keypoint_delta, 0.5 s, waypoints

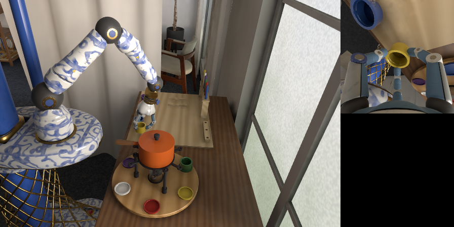R -115 757 1055, -28 96 1, 42 13 -90, 50, tips 0 -33 146, 29 16 146, -29 17 146. Base. Camera 840, 3 54 84, 100 -5 0

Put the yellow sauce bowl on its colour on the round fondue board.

R626417383519504498490498518t500512496i484493494m515490494 B500500500
